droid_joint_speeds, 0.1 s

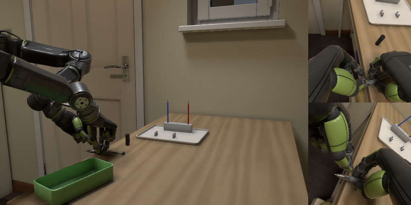R joints 85 1 -117 59 -52 33 137, 521 111 14, -1 1 -100, 17 98 1, 6, tips 12 35 124, 24 54 123, 7 58 125, -10 43 56, -22 42 51. L joints 78 28 -114 114 31 -94 -154, 481 127 31, 69 -29 -66, -9 -94 32, 0, tips 19 -38 123, 16 -57 124, 6 -44 71, -10 -41 62, -21 -39 56. Torso joints 368. Base. Camera 929 -666 317, -27 95 -17, 96 27 -2

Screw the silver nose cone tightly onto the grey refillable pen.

[0.00, 0.00, 0.00, 0.00, 0.00, 0.00, 0.00, 1.00, 0.000, 0.000, 0.000, 0.000, 0.000, 0.000, 0.000, 0.000, 0.000, 0.000, 0.000, 0.000, 0.000, 0.000, 0.000, 0.13, 0.49, -0.03, 0.52, -0.09, 0.08, 0.05, 0.87, 0.000, 0.000, 0.000, 0.000, 0.000, 0.000, 0.000, -0.001, 0.010, 0.000, 0.000, 0.000, 0.000, 0.000, 0.000, 0.000, 0.000, 0.000, 0.00]
